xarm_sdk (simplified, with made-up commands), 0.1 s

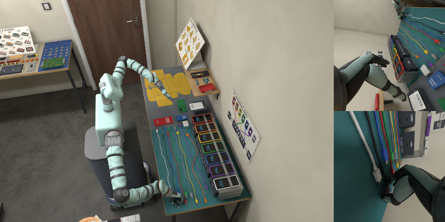R 380 -537 2, 5 -57 -82, 100 4 4, 5, tips 14 25 91, 16 48 92, 5 36 62. L 471 219 275, 59 -4 -81, -18 97 -17, 81, tips 13 10 103, 18 -89 104, 3 -90 105. Base. Camera 242 -1133 1635, 10 66 -75, 98 -19 -3
right.set_servo_cartesian([379.7, -536.8, 1.9, 177.4, 34.8, 90.6])
right.set_gripper_position(50)
right.move_thumb(14.4, 24.9, 90.7)
right.move_index(15.5, 48.0, 92.3)
right.move_middle(5.2, 36.3, 61.8)
left.set_servo_cartesian([470.6, 218.7, 275.2, -167.8, 34.4, -162.5])
left.set_gripper_position(850)
left.move_thumb(12.7, 10.3, 103.3)
left.move_index(17.8, -89.0, 104.3)
left.move_middle(3.4, -89.5, 105.2)
base.move(0.0, 0.0, 0.0)

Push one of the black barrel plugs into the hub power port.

right.set_servo_cartesian([378.3, -537.1, -0.5, 177.6, 34.8, 90.7])
right.set_gripper_position(30)
right.move_thumb(14.4, 23.9, 91.1)
right.move_index(15.5, 42.1, 91.3)
right.move_middle(5.2, 36.1, 61.1)
left.set_servo_cartesian([470.5, 218.4, 275.4, -167.8, 34.4, -162.5])
base.move(-0.1, 0.0, 0.0)
